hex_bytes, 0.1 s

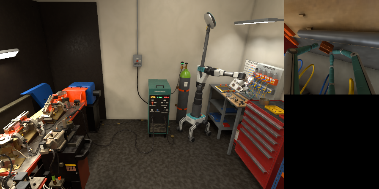R 1716 953 2328, 55 73 -41, 59 0 81, 42, tips 0 -61 200, 9 6 200, -9 6 200. Base. Camera 1830, 0 36 93, 100 0 0

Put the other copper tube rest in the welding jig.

8097FE804800800800C36800800800800800800800800800800800800
